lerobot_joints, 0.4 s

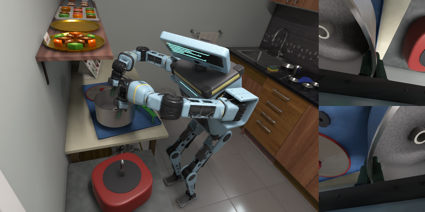R joints 114 71 -86 114 -102 83 -127, 500 -377 144, 26 -4 -97, 16 99 0, 6. L joints 123 -10 -99 67 87 -78 68, 539 -134 144, 25 -4 -97, 17 99 0, 6. Torso joints 409. Base. Camera 807 730 870, -44 -69 -58, -88 47 10
{"right_j1.pos": 113.6, "right_j2.pos": 70.7, "right_j3.pos": -85.9, "right_j4.pos": 114.0, "right_j5.pos": -102.2, "right_j6.pos": 82.5, "right_j7.pos": -127.1, "right_grip.pos": 5, "left_j1.pos": 123.4, "left_j2.pos": -10.1, "left_j3.pos": -98.9, "left_j4.pos": 67.0, "left_j5.pos": 86.8, "left_j6.pos": -77.8, "left_j7.pos": 68.4, "left_grip.pos": 5, "t1.pos": 409.2, "forward.pos": 0.0, "left.pos": 0.0, "turn_left.pos": 0.0}

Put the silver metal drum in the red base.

{"right_j1.pos": 122.1, "right_j2.pos": 66.3, "right_j3.pos": -84.8, "right_j4.pos": 113.5, "right_j5.pos": -96.8, "right_j6.pos": 90.1, "right_j7.pos": -124.1, "right_grip.pos": 0, "left_j1.pos": 128.8, "left_j2.pos": -4.6, "left_j3.pos": -94.9, "left_j4.pos": 71.2, "left_j5.pos": 89.5, "left_j6.pos": -82.1, "left_j7.pos": 66.0, "left_grip.pos": 0, "t1.pos": 409.3, "forward.pos": 0.0, "left.pos": 0.0, "turn_left.pos": 0.0}
